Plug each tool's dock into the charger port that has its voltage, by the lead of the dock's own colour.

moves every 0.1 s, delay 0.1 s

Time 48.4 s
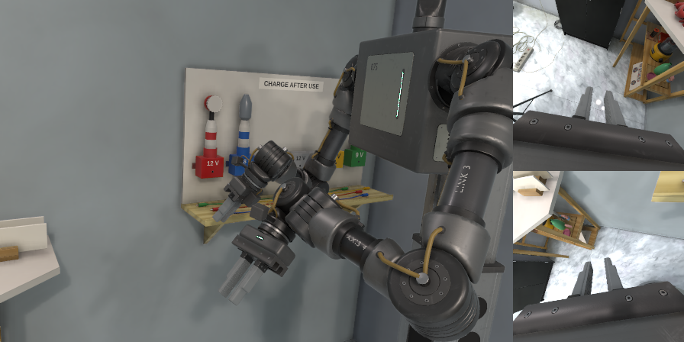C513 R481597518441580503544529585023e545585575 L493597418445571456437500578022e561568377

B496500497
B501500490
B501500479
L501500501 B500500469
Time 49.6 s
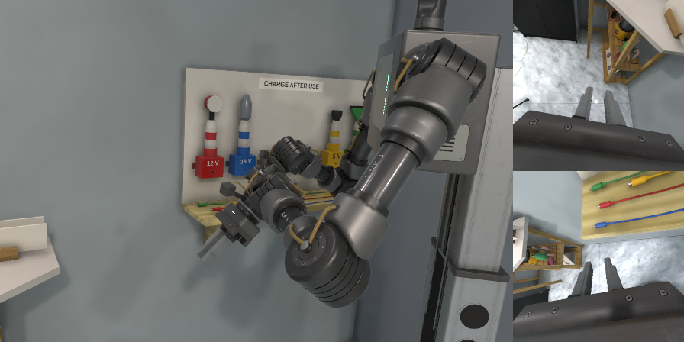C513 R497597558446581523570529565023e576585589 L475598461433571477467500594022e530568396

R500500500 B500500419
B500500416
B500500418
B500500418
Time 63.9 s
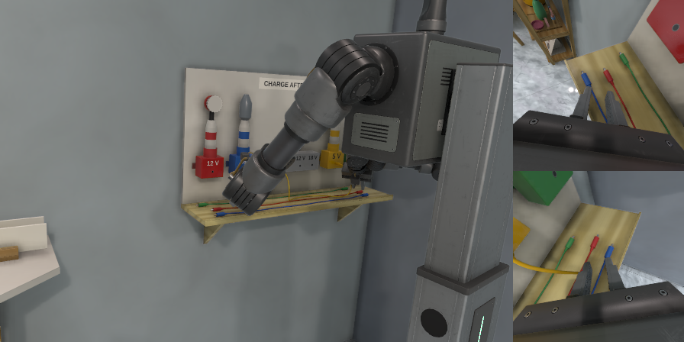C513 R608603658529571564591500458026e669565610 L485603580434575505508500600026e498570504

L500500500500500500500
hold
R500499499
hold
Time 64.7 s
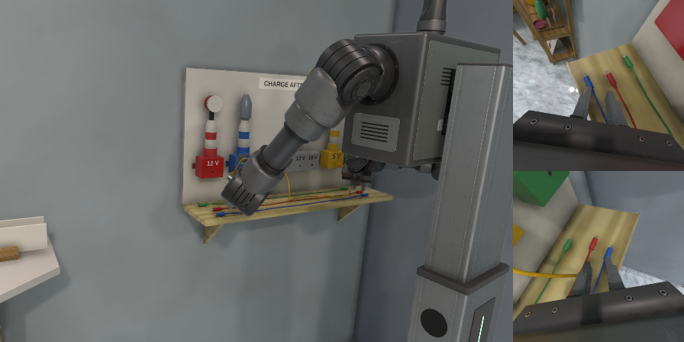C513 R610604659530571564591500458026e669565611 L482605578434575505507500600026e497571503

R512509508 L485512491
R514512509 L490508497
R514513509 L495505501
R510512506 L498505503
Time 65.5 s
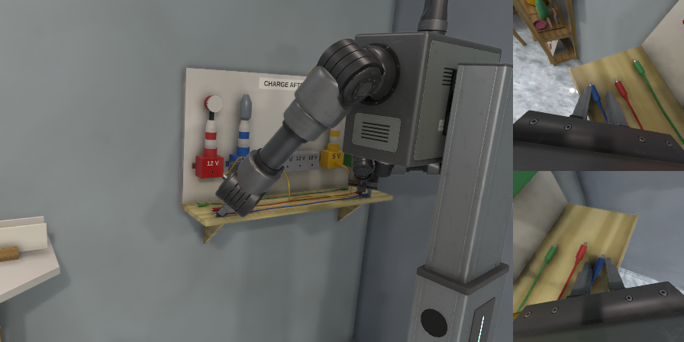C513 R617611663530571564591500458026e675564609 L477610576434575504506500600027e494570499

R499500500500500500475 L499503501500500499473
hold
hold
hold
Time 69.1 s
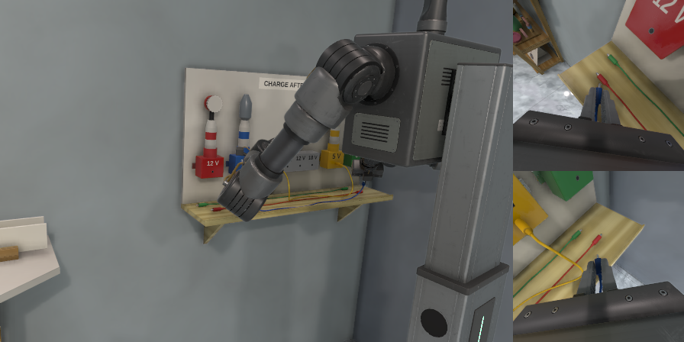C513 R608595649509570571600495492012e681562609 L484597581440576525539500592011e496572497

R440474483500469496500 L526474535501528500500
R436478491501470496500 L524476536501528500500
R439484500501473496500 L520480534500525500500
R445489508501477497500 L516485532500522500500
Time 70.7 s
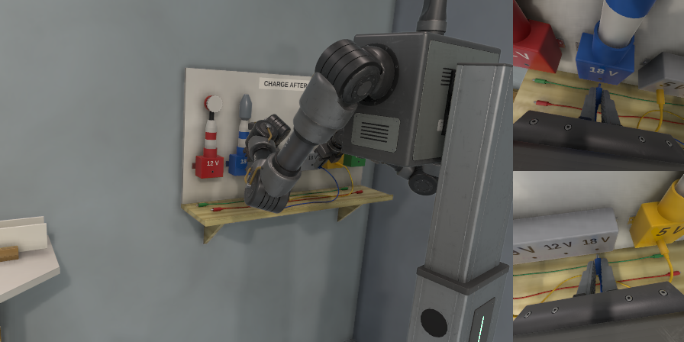C513 R563582650469571564583487555012e649575602 L498582611467576557587500550011e510573513

R495500509 L495500508
R495500508 L495500508
R496500507 L496500507
R496500507 L496499507
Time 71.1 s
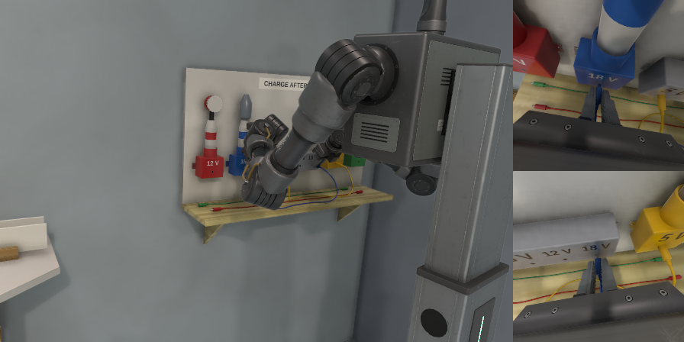C513 R562583653470571564583486554012e647576602 L497582613467576557587500550011e508571514

R495500508 L496500509
R494499510501500501500 L495500510
R494499510 L494500511
R493499511 L494500511
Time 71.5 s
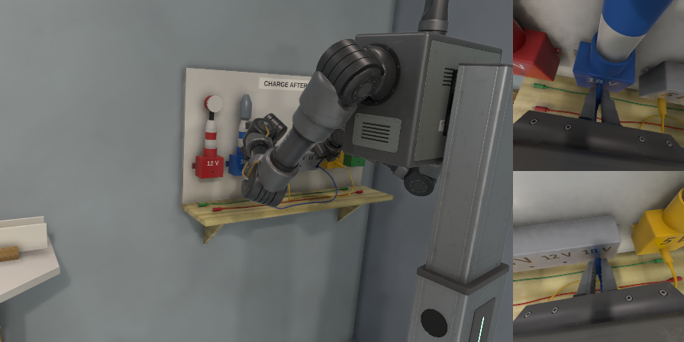C513 R561583654470571563583486555012e645576601 L496582614467576556586500550011e508569516

R493499511 L494500512
R493499512 L493500513
hold
R493499512 L493500514
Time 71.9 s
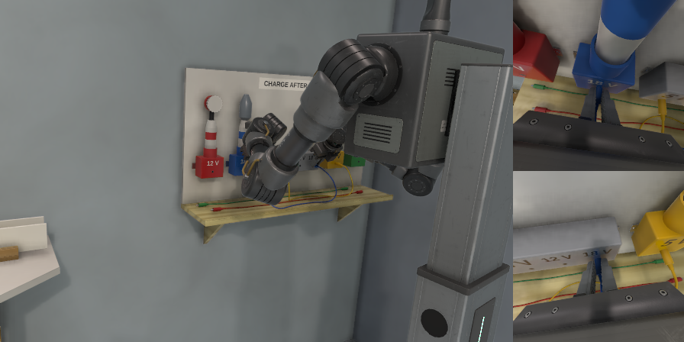C513 R561583655471572563583486554012e643576601 L496582615467577555587501550011e507569517

hold
hold
R495500508 L495500509
R498500505 L498500505
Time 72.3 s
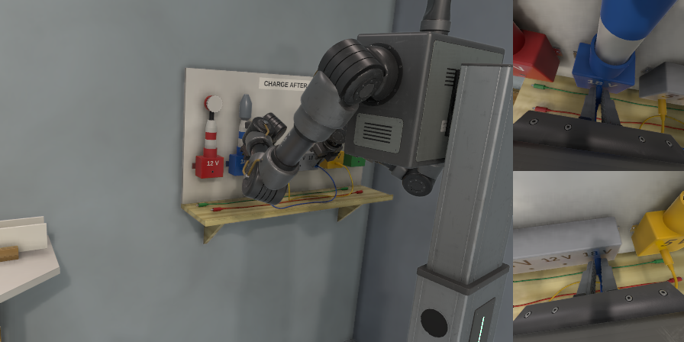C513 R561583655471572563583486554012e643576601 L496582615467577555587501550011e508568517

R500500501 L500500501
R501500499 L502500499
R502500498 L502500498
hold
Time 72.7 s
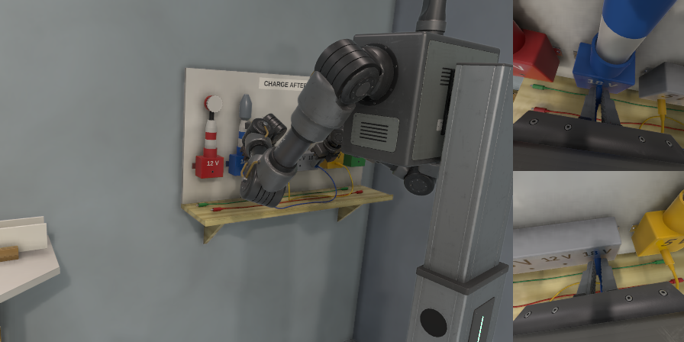C513 R561583655469571564583487554012e646576602 L496582615467576557586500550011e507570516

hold
R501500498500500500513 L501500499500500500517
hold
hold
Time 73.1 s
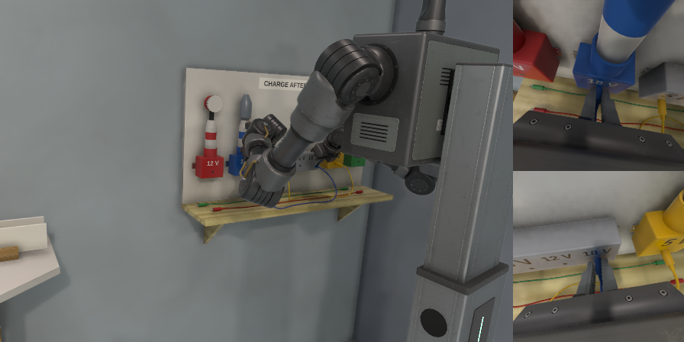C513 R561583654469570564583487555020e647575603 L496582615467575557587500550011e506570515

hold
R501498499 L501498499
R504491496 L503493495
R510484490 L505486489
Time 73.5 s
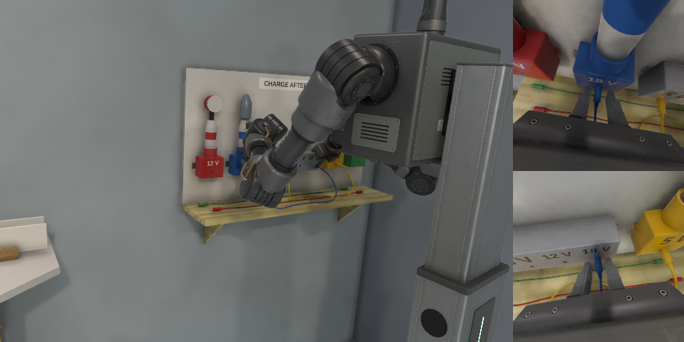C513 R561582654469570564583487555025e647576602 L496582614467575557587500550028e507570515

R523482484e510506490 L508483479
R536485480500502500500e524506489 L508484469500499501500
R548496482498510503500e541497498 L504494463501491502500
R553507487497520506500e551488507 L499505463502483503500
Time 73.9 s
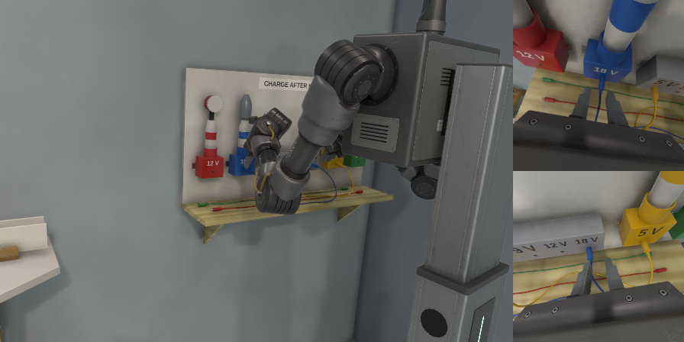C513 R571576647470570564584487553025e651578598 L499576605466575557586500551028e517575514

R554519495495526508500e554484508 L488521463502477503500
R552527501494528509500 L479533466502475502500
R549532508495529508500 L471539476501474502500
R545534513497529505500 L467538487500473502500
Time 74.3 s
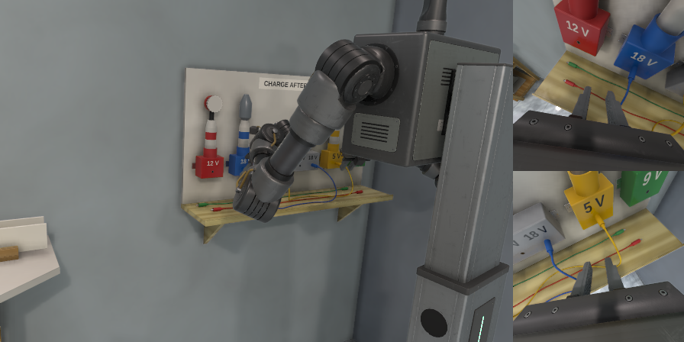C513 R592584646484572568597500522025e670573600 L494584591448572546567501574028e504575502

R538534519500529501500 L467534498500474503500
R529532522502529499500 L469528505501476504500
R520526523504527497500 L472522509502478504500
R513521522505524497500 L474517511503481503500
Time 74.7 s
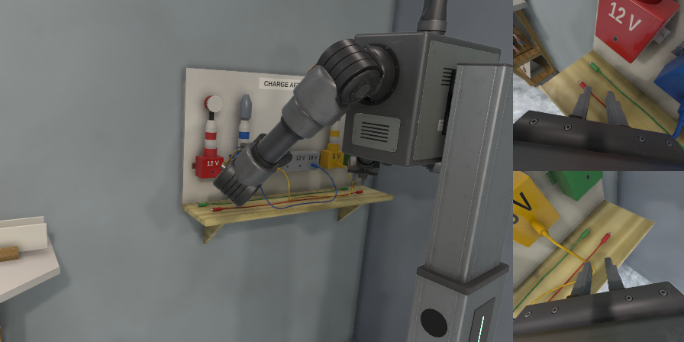C513 R606597653510571570599502483025e678566606 L481597591432568526538502593028e491566505

R506515520505519497500 L478513511502485503500
R503512519505515497500 L481511511502488503500
R500510517503512498500 L485509511501491502500
R499508515502508499500 L488506509501494501500
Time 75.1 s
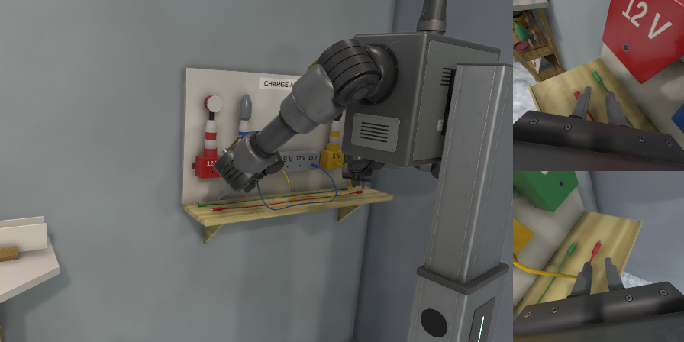C513 R609603661531565569591500459025e669564612 L472603595425565513518501598028e491559515

R499504509501505500500 L493503506
hold
hold
hold
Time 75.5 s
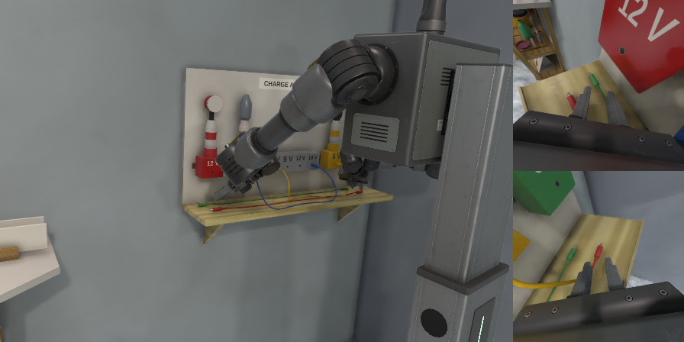C513 R609604664535564568589500454025e665563614 L470604597424564511514500599028e491556519

hold
R504507512 L488507501
R508513522 L476513501
R510515525 L472515500
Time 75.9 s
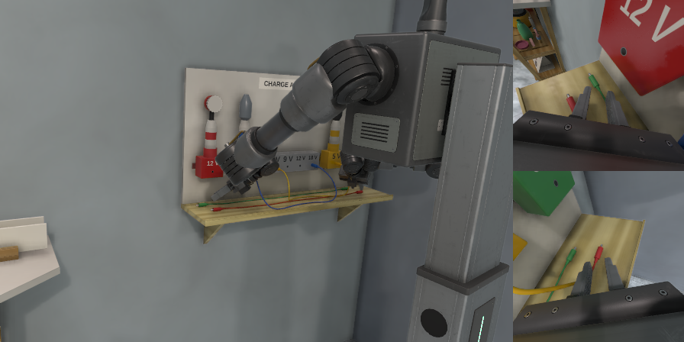C513 R610606667535564568589500454025e665563614 L467605598424564511514500599028e491556519

R510513520 L477513499
R508510513 L485510498
R506507506 L492507497
R503504502
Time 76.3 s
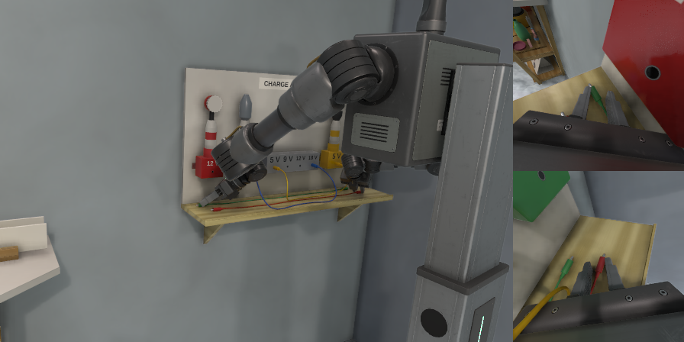C513 R613611674535564568589500454025e667561616 L459610597424564511514500599028e488553520

L499501499
hold
R500500500500500500476 L500500500500501500472
hold
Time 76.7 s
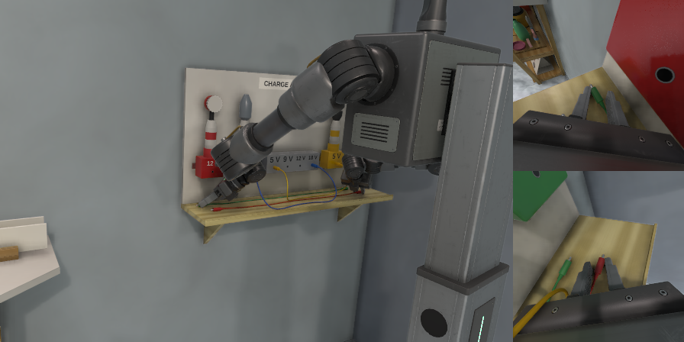C513 R614611674535564568589500454025e667561616 L459611597424564511514500599028e488553519

L500500500500500500500
hold
hold
hold
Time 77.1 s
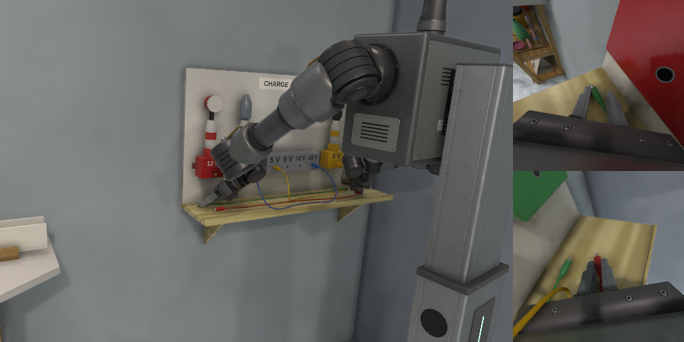C513 R614611674535564568589500454012e667561616 L459611597424564511515500599028e488553519

hold
hold
hold
hold
R500494496499498503500 L506497493501501499500
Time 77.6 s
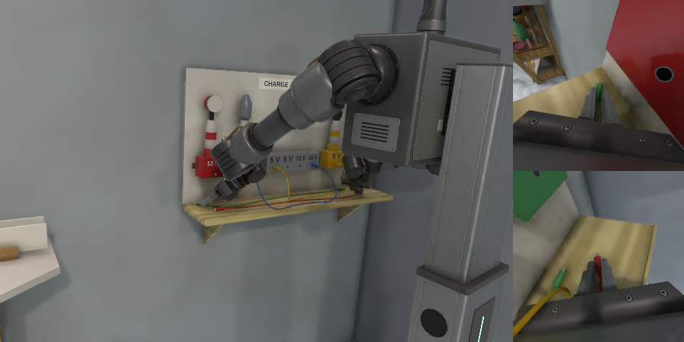C513 R614611674535564568589500454012e667561616 L459611597424564511515500599012e488553519

R500488491499497507500 L513493486502502499500
R500485487499495513500 L522489479505506497500
R499486485498493518500 L529485476508509495500
R498487483498492524500 L537482475512514492500
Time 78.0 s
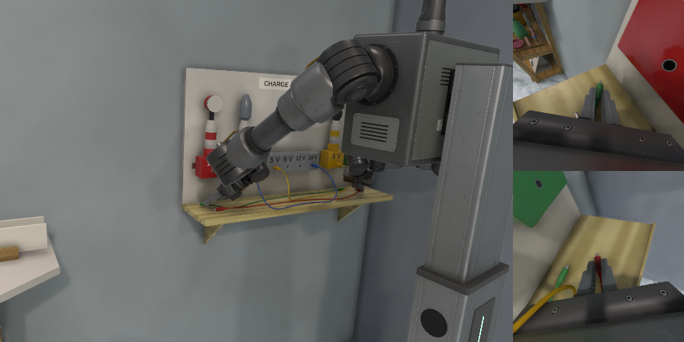C513 R614608672527568568590507457012e673562613 L463609593426565516518497598012e485556512

R496487481498491528500 L544480479514517490500
R494486480499491529500 L548479485516519490500
R494485480500492528500e503539426 L549480493516519490500
R492485478501493528500e497530434 L550480502516520489500e471474484
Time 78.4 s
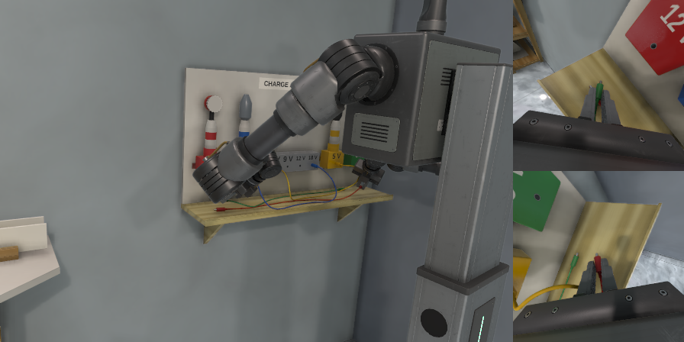C513 R612603664493574567587538467012e684572593 L479601584440568542537477590012e479561493

R489484475501493529500e505516447 L553481509516520488500e467459500
R480482467502493529500e507510450 L556481516516520488500e468450515
R471478462504493528500e501510449 L556481520516520488500e479457523
R460475460507493521500e481517447 L554481527516520489500e494478523
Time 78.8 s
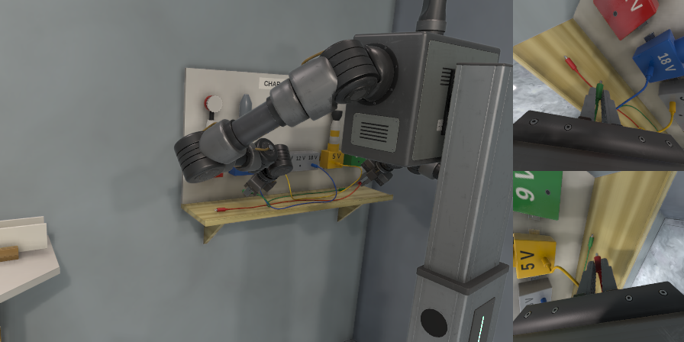C513 R607597654460563566568569476012e684580570 L500593587464563569553452570012e468546493

R452473461509493513500e459521448 L553481533516519489500e505495523
R443475466511492502500 L550482540513515492500e514503530
R438478473511490494500 L547484545509510494500e521504538
R436484484511486489500 L542487548505506497500
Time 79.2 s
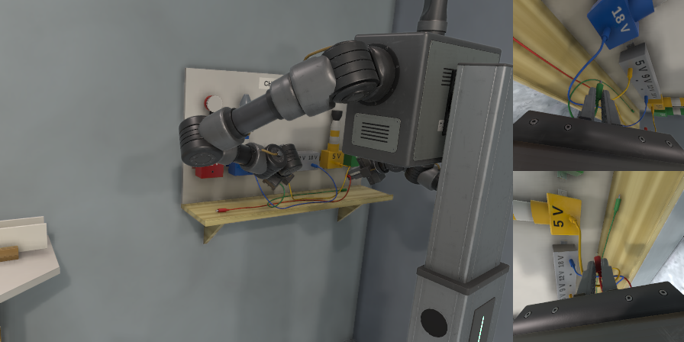C513 R589587639442546567555583491012e671588550 L521586599491551586559433545012e468542502

R436487492510482487500 L537489549
R443492500509478489500 L529493546
R452497506507477492500 L521496543
R466502510504479496500e515489577 L512499537
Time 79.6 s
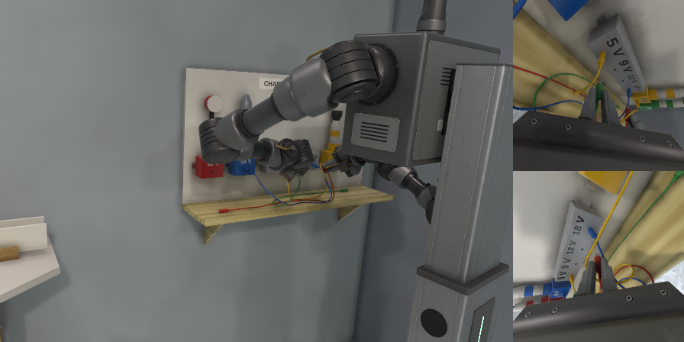C513 R564581635435547560566573515012e648591554 L536582617497547588559429539012e479543519

R475504511502482499500 L506500532
R482503511500487501500 L500500524
R487502510500491501500 L496500516
R492500507500495501500 L496500508
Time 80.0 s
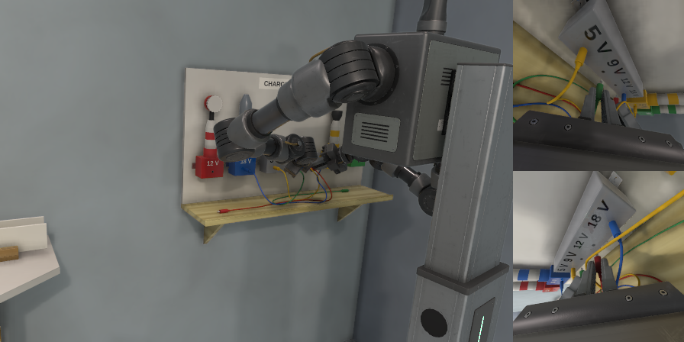C513 R553582640424547545563570533012e652586578 L539582631497547588559430539012e487543527

hold
hold
hold
hold
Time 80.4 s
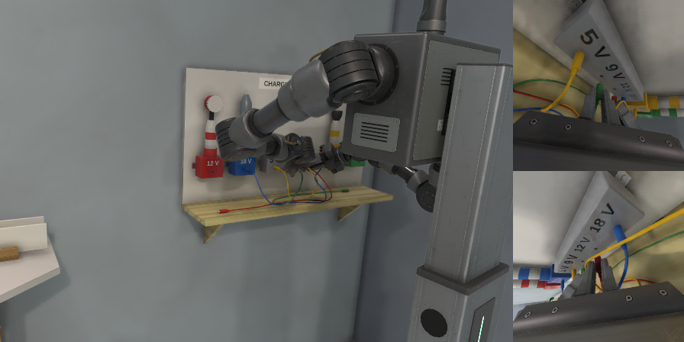C513 R552583642421546541561571536012e652585582 L538582633497547588559429539012e487543528

hold
hold
hold
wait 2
R497501503 L497500503
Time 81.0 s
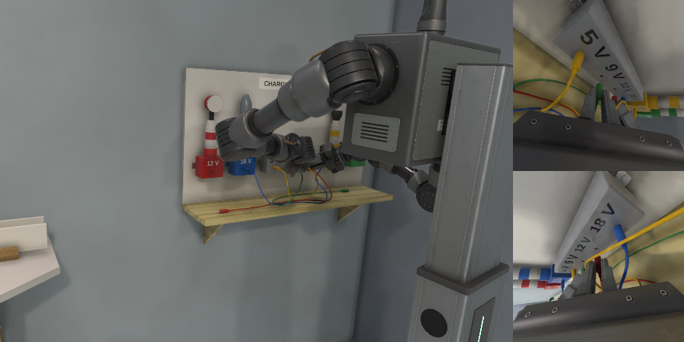C513 R552582641421546541561571536012e652585582 L538582633497547588559429539012e487543528

R495501506 L495500506
R494501508 L495500508
R494500508 L495500508
R495500507 L496500507
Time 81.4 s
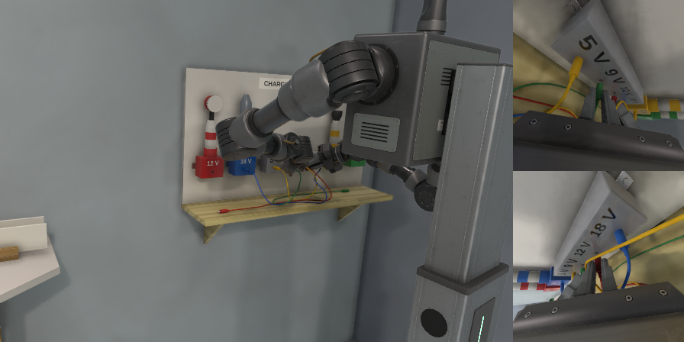C513 R550583644421546541561571536012e651585584 L537582635497547588559429539012e488543529

R495499507 L495500507
R495500509 L494500508
R493500510 L493500510
R493500512 L493500512
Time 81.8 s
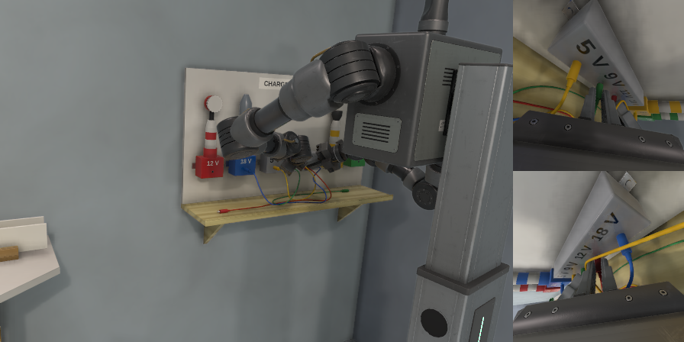C513 R549583645421546541561571536012e649584586 L536582637498547588559430539012e488542529

R493500511 L493500512
R492500513 L492500513
R491500514 L491500514
R491500515 L491500515
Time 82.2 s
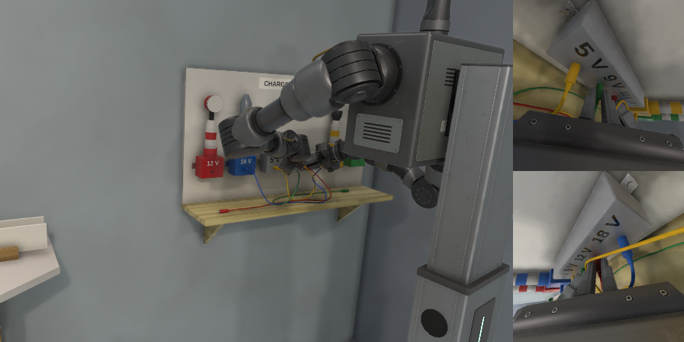C513 R549583646421547540561571536012e648583587 L536582637498548588560430539012e489542530

hold
hold
R494500510 L494500510
R496500505 L497500506
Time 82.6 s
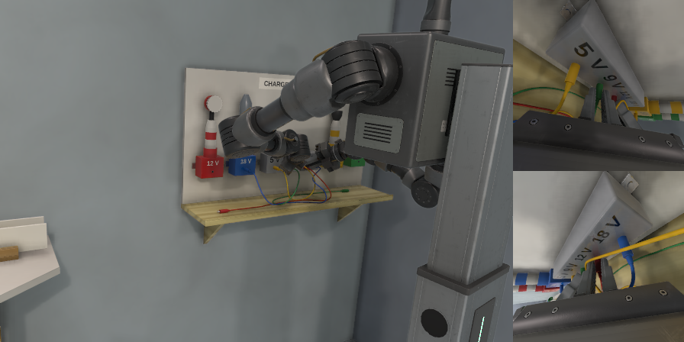C513 R549583646421547540561570536012e648583588 L536582637499548588560430539011e489542530

R499500501 L500500502
R500500498 L501500499
R500500498 L501500498
R500500498
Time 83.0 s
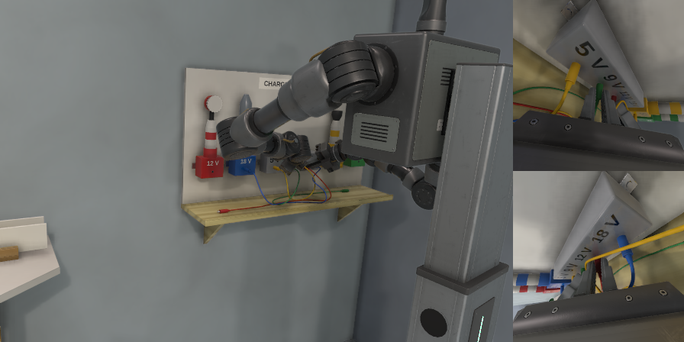C513 R549583646421546541561571536012e649584586 L536582637498547588559430539011e488542530

hold
hold
R500500498500500499518 L501500498500500500514
hold
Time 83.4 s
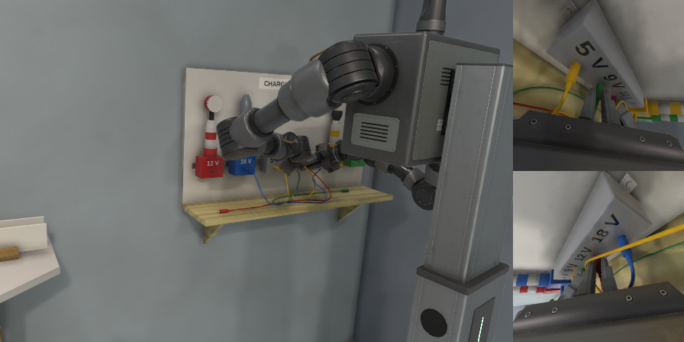C513 R549583646421546542560571536012e649584585 L536582637497547588559429539011e488542529

hold
L501499498
hold
hold
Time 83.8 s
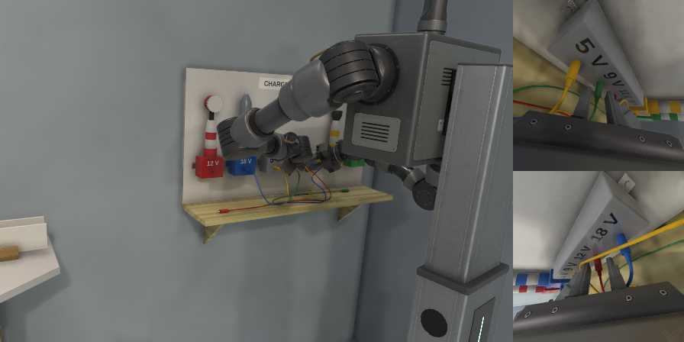C513 R549583645422546542561571536029e650584585 L536582637497547588559429539025e488542529

R503496498e502501499 L499496496
R512490494e509499502 L499489488e490494495
R522484491503500497500e517496506 L496483475499496501500
R530480491507502492500e522492514 L491481463495490504500
